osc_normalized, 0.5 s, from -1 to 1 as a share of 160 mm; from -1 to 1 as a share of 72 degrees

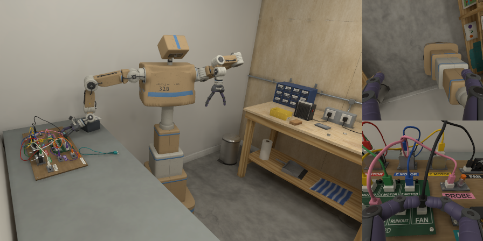R 68 -803 44, 21 -89 -40, -97 -23 0, 6, tips 0 -11 129, 0 11 130. L 313 263 294, 0 0 -100, 0 -100 0, 126, tips 0 75 146, 0 -74 147. Base. Camera 1724 -553 814, -86 34 -38, 34 94 6

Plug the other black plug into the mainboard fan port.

[0.004, -0.003, -0.029, 0.020, 0.003, -0.002, 1.00, 0.000, -0.001, 0.011, 0.000, 0.000, 0.000, 0.000, 0.002, -0.001, 0.000, 0.000, 0.000, -1.00, 0.000, 0.000, 0.000, 0.000, 0.000, 0.000, 0.000, 0.000, 0.000]
